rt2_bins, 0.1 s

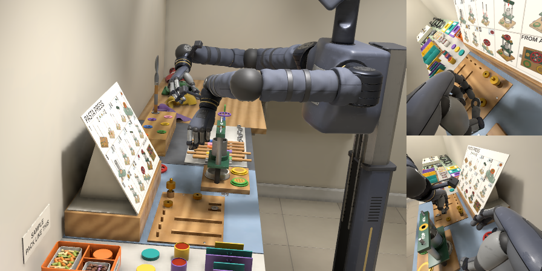R 502 -243 1057, -42 53 -73, 78 62 0, 62, tips 14 8 124, 24 85 125, 6 85 125, -10 40 66, -22 39 60. L 505 15 950, 0 0 -100, -47 -88 0, 7, tips 18 -31 107, 18 -62 107, 6 -44 64, -10 -41 58, -22 -41 52. Base. Camera 717 1595 1521, -14 -94 -31, -99 13 6

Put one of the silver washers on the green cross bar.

0 128 128 128 128 128 128 90 128 128 128 128 128 128 128 128 128 128 128 128 128 128 128 122 120 136 128 128 115 255 128 128 128 128 128 128 128 128 128 128 128 128 128 128 128 128 128 128
